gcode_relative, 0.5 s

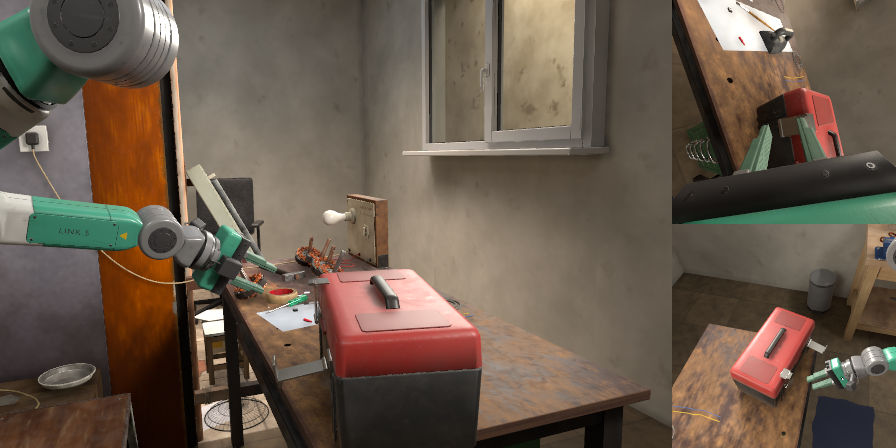R 317 -213 197, 30 -81 -50, -10 -54 83, 36. Base. Camera -638 -32 429, 94 -32 -14, -33 -94 -3

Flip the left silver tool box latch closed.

G91 G1 X4.6 Y23.0 Z27.6 A4.4 B1.4 C-0.2 S110.0
